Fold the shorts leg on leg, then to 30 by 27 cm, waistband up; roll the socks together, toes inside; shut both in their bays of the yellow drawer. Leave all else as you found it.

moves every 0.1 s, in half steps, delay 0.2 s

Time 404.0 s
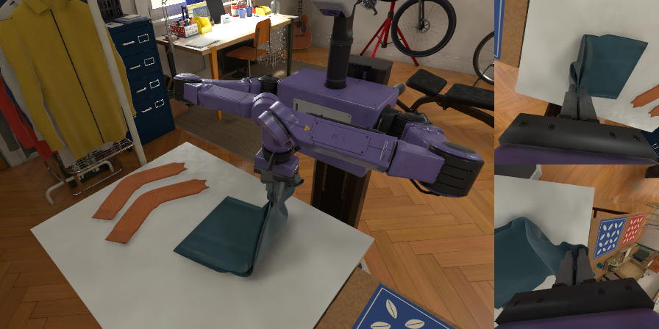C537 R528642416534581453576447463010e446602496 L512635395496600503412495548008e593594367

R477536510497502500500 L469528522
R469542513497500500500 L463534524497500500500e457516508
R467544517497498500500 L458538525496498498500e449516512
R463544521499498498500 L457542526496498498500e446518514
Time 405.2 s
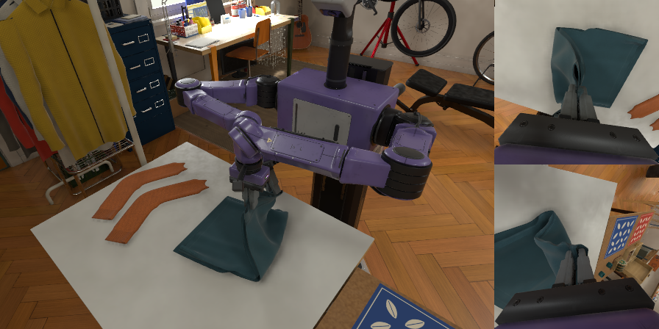C537 R513659424535579450576445465010e442615519 L495652405499600499411500546008e571600374

R455536525497498500500 L457546524496498498500
R457536524497498500500 L457546524496498498500
R459536522 L457546524496498498500
R459538522497498500500 L457546524496496498500e453526535
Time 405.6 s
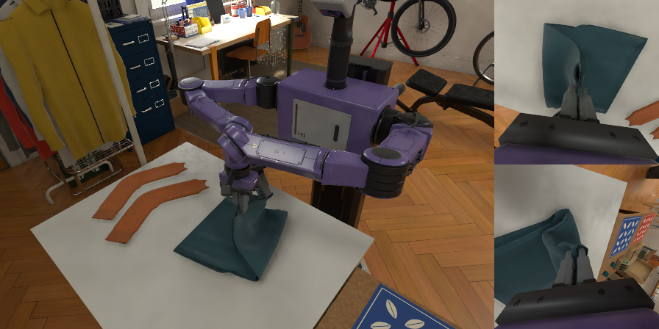C537 R507664427536578449576444467010e443618526 L489658408501600497411502545008e565603377

R459536522 L457546524497496497500e453530537
R458536525 L458546525497496497500e453532540
R460534524498498501500 L458546525497498497500
R460536524498498501500 L458546525496498498500
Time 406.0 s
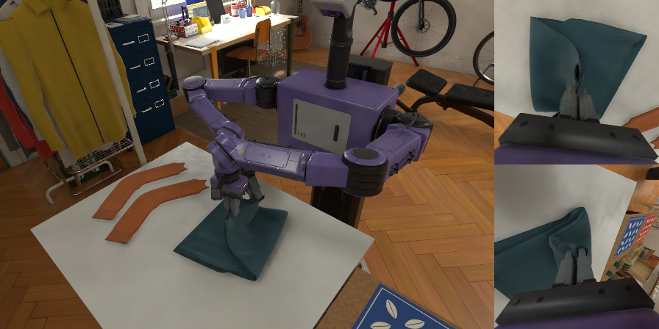C537 R499671431537577448576443469010e445620537 L481667412503600495410505543008e556608384

R459534522497498500500 L459546522496496498500
R459534522497498500500 L459546522496496498500
R459532522497498500500 L459546522496496498500
R461532523 L460544524496498498500
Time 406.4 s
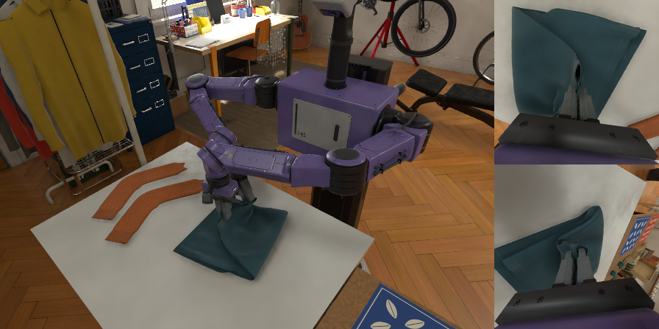C537 R494676434537577448576443470010e447620542 L475673415505600493410507542008e551611390

R464530520498498501500 L463542521496498498500
R469524516498498501500 L467536517
R476518512 L475528514497498500500
R485512507 L484516509
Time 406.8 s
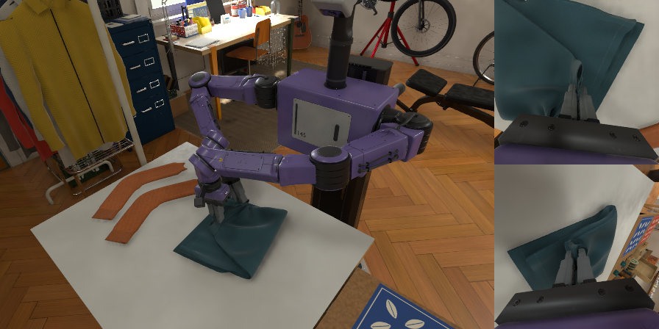C537 R487681438538576447577442472010e450620547 L468681419507599491409510540008e543616401

hold
R498504501
hold
hold
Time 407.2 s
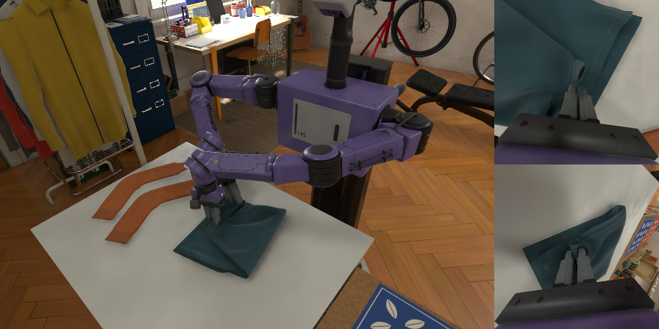C537 R484683439538576447577442472010e450620548 L466684421508599490409511540008e542618404

hold
R501500502503498503515 L497500500503500500512
R500498503509498508511 L496502498504500502500
R498498504515498514500 L493502498507500505500
R497498505521498519516 L493500498509500508514
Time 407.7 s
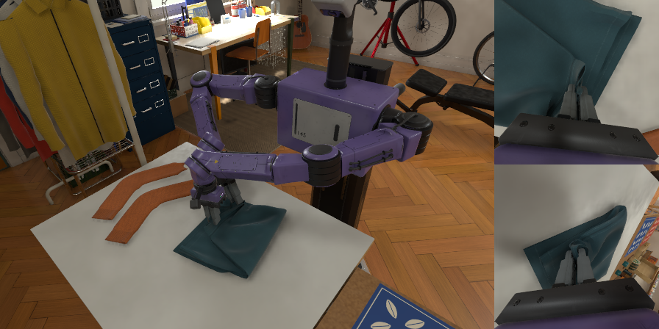C537 R484683440538577448577443472026e450620548 L465684421507599491409510540020e542618405

R492498506526498525500 L492498499510500512500e512510474
R489500509529498528500e481500456 L490498501512500514500
R483500511530500529500e481500456 L487500503510500515500
R482500516532500528500 L486500502510500515500
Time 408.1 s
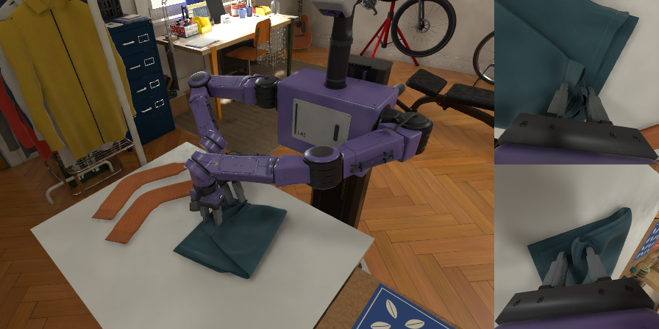C537 R484683441530585458583455467038e448620543 L464684421503600495409505540034e543619401

R477500517531500527500 L485500505510500515500
R476500518529500525500 L484500503510500515500
R472502519527500522500 L484500506511500517500
R470504520523502520500 L481498506510500518500
